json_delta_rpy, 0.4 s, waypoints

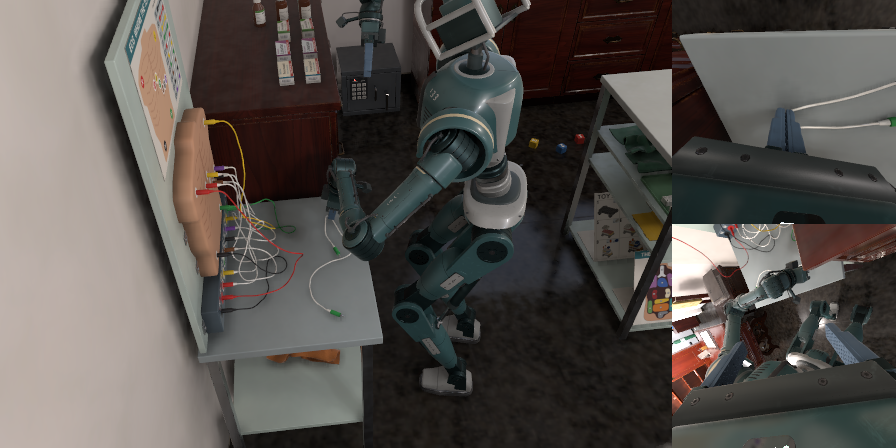R 324 -87 1175, -5 60 -80, 17 -79 -59, 110. L 406 87 764, 23 -10 -97, -7 99 -12, 1. Base. Camera 18 1448 2028, 20 -71 -68, -97 -23 -4

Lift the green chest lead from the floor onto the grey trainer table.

{"left": {"rotation": {"roll": 0.1, "pitch": 0.1, "yaw": -0.7}, "grip": 0.00}, "base": {"forward": 0.2, "left": 0.0, "turn_left": 0.0}}
